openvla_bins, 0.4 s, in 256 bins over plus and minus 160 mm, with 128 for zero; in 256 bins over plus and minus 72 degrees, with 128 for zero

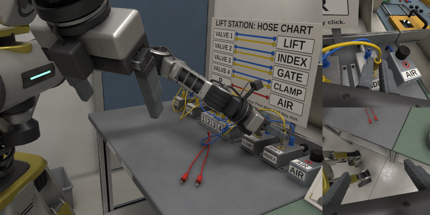R -56 -12 379, 20 64 74, 89 20 -41, 100. L 332 74 810, 87 47 17, 2 33 -95, 12. Base. Camera 431, 0 -94 -33

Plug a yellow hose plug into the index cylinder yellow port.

128 128 128 128 128 128 232 128 131 130 128 128 128 0 128 128 128
